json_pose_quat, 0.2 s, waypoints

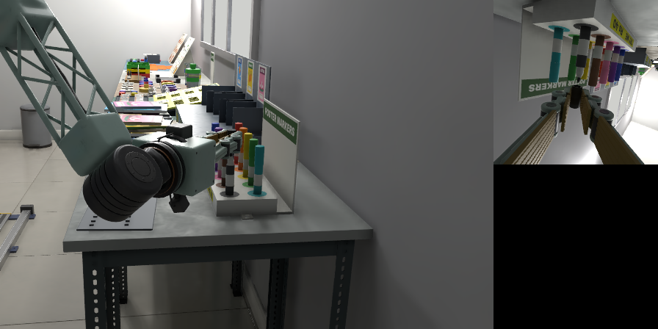R 972 -396 157, 57 82 0, -82 57 0, 18. Base. Camera 823 -1379 388, 18 94 -27, 98 -18 4
{"arm": {"position": [0.972, -0.396, 0.157], "rotation": [0.625, -0.328, 0.627, 0.328], "gripper": 0.018}, "base": [0.000, 0.000, 0.000]}

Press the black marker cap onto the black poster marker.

{"arm": {"position": [0.972, -0.396, 0.148], "rotation": [0.625, -0.329, 0.627, 0.329], "gripper": 0.000}}
